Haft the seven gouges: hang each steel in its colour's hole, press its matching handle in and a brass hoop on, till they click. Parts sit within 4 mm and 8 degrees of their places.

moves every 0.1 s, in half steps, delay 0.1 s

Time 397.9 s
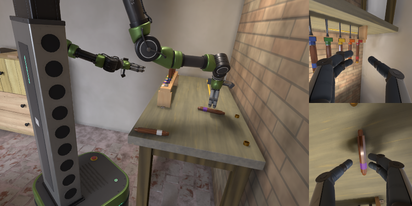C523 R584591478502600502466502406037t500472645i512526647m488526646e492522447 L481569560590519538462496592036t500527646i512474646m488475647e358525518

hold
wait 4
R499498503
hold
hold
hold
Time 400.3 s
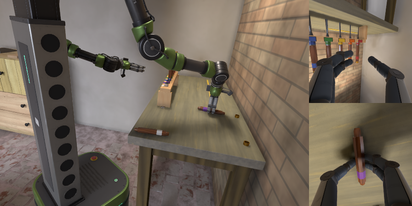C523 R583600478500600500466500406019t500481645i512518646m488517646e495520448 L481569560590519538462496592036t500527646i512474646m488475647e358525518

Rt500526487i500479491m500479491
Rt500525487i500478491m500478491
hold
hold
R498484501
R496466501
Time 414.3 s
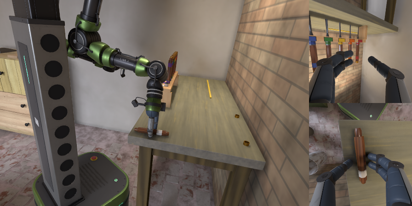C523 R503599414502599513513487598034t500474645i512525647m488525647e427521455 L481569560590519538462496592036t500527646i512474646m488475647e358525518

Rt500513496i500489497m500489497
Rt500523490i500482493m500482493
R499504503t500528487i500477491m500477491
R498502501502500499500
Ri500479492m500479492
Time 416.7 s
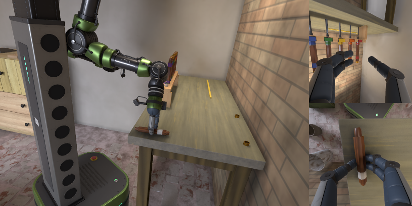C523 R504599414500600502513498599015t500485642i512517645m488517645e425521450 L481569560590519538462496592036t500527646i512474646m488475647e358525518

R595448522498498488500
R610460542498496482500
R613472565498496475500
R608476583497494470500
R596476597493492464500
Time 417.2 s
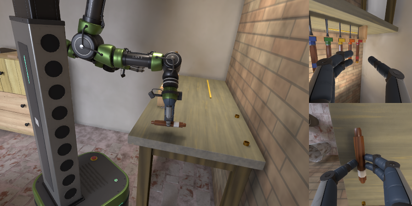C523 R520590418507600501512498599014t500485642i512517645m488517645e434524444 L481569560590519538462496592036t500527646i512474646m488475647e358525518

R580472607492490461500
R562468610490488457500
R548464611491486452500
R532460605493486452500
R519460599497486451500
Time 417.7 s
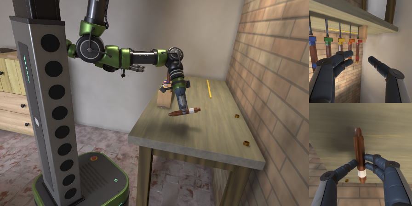C523 R539584440535594496505503600014t500485642i512517645m488517645e438525436 L481569560590519539462496592036t500527646i512474646m488475647e358525518

R508458592499484450500
R500456584501482449500
R491454576503482451500
R484454568504480453500
R478452562506480454500
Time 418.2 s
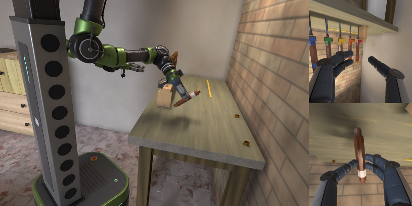C523 R542576458564577499495505600014t500485642i512517645m488517645e436524425 L481569560590519539462496592036t500527646i512474646m488475647e358525518

R474452557508478453500
R472448551511476455500
R472448549513474454500
R472446549513472456500
R470448550514472458500
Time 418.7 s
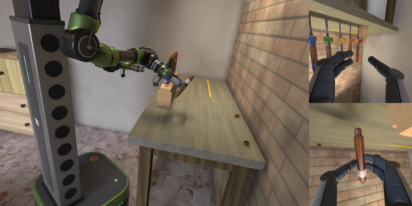C523 R537565470584553514482503598014t500485642i512517645m488517645e436520412 L481569560590519538462496592036t500527646i512474646m488475647e358525518

R467450555514470460500
R464456558515470462500
R458460566515468462500
R453466570518468463500
R447472571518468465500
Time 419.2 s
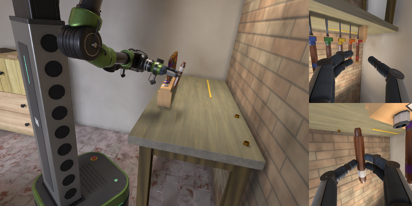C523 R531555481590526535463501593014t500485642i512517645m488517645e442517402 L481569560590519538462496592036t500527646i512474646m488475647e358525518

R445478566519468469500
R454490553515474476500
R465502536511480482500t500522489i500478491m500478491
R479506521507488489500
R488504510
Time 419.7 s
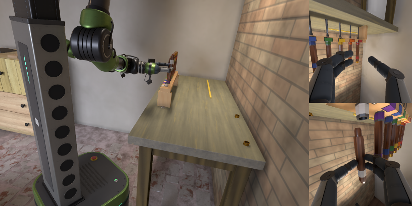C523 R522551494584503554446500584014t500485642i512517645m488517645e452518400 L481569560590519538462496592036t500527646i512474646m488475647e358525518

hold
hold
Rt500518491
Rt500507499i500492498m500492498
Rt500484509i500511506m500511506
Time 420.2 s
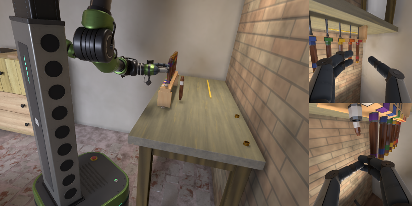C523 R520552495583500556444500583000t500499636i512503641m488503640e453518400 L481569560590519538462496592036t500527646i512474646m488475647e358525518

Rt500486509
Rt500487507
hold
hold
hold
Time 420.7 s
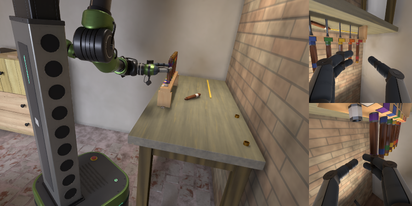C523 R520552495583500556444500583011t500485646i512513646m488513646e453518400 L481569560590519538462496592036t500527646i512474646m488475647e358525518

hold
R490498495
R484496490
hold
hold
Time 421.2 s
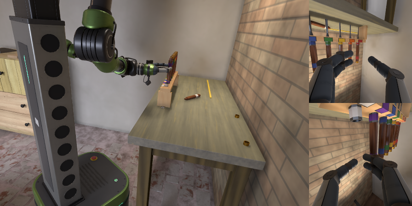C523 R519552495583500556444500583012t500485646i512514646m488514646e454517399 L481569560590519538462496592036t500527646i512474646m488475647e358525518

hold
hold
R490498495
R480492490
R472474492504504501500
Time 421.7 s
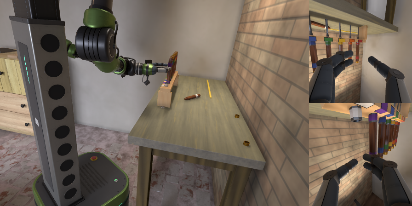C523 R518551494583500556444500583012t500485646i512514646m488514646e455517399 L481569560590519539462496592036t500527646i512474646m488475647e358525518

R471452501509510503500t500496500i500504500m500504500
R483424524517518507500t500488499i500512500m500512500
R500404546525526511500
R520396563530530514500t500492500
R536400566532532515500t500497500
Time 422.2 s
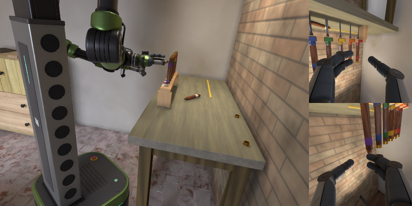C523 R515539497588499547453490588032t500474645i512524646m488524646e461518400 L481569560590519539462496592036t500527646i512474646m488475647e358525518

R553420567535534516500
R569438566538534513500
R581458562540532513500
R585468557540528513500
R578476548542524514500
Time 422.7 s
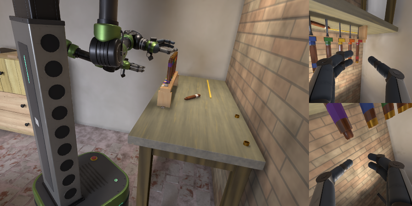C523 R527525510597499526475464590036t500473645i512526646m488526646e457526423 L481569560590519539462496592036t500527646i512474646m488475647e358525518

R569480539543520516500
R557482532545518517500
R546484527546516519500
R540488521545514521500
R538494515545512521500
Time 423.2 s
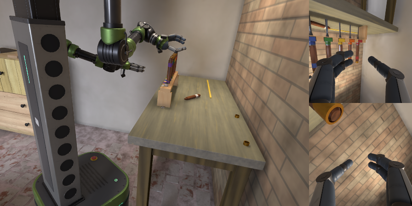C523 R540522517599505513493437577036t500473645i512526646m488526646e459528442 L481569560590519539462496592036t500527646i512474646m488475647e358525518

R538500509543512524500
R540506502544514526500
R544512494542514526500
R544518488541514529500
R547522483541514529500
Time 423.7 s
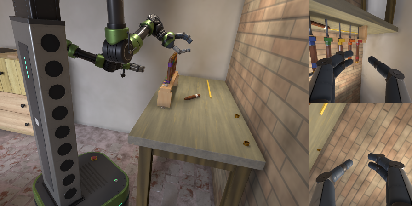C523 R548523519598519507512417555036t500473645i512526646m488526646e462527450 L481569560590519538462496592036t500527646i512474646m488475647e358525518

R546526481539516530500
R547530483539518530500
R546534485539520530500
R544540492537522530500
R541544497535522531500
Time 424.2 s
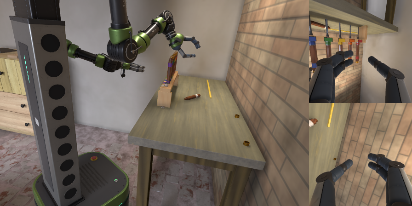C523 R558530516593537503535411528036t500473645i512526646m488526646e466527453 L481569560590519538462496592036t500527646i512474646m488475647e358525518

R539550504531526532500
R538554507529528533500
R535558512525530532500
R532562515523532533500
R526566517519534534500
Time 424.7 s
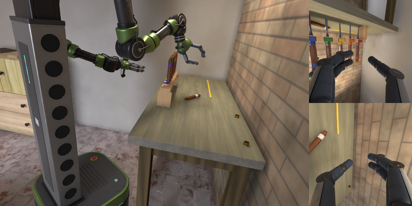C523 R565541517583556496556417502036t500473645i512526646m488526646e474525459 L481569560590519538462496592036t500527646i512474646m488475647e358525518

R523568518518534536500
R520568517516534537500
R516568516516534537500
R512568513516534537500
R509568514516532537500
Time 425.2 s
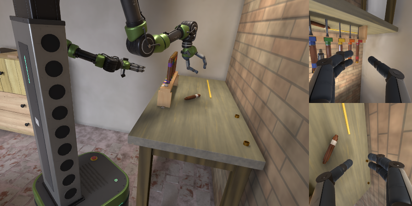C523 R570555520564575486572434478036t500473645i512526646m488526646e484521466 L481569560590519538462496592036t500527646i512474646m488475647e358525518

R506568511518532536500
R501568510518532536500
R499566509520532536500
R497564509522530535500
R496562506524532534500
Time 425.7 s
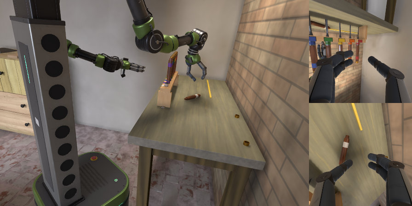C523 R570570523540590484578458454036t500473645i512526646m488526646e493517470 L481569560590519538462496592036t500527646i512474646m488475647e358525518

R494560506524532534500
R491558505524534534500
R491556505523534533500
R490556503520534531500
R492556502520534529500
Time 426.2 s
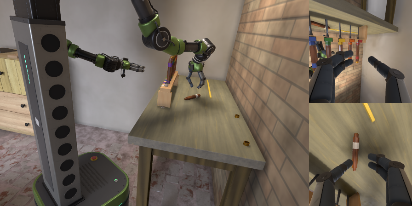C523 R569581524517598491573482434036t500473645i512526646m488526646e501513470 L481569560590519538462496592036t500527646i512474646m488475647e358525518

R492552501516526522500
R494544500511520515500
R496530499
hold
R497504499
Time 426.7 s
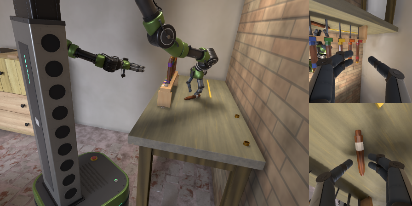C523 R567592525500600500562499421036t500473645i512526646m488526646e506510470 L481569560590519538462496592036t500527646i512474646m488475647e358525518

hold
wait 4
R496496499
hold
R497496499501500502500
R498498501
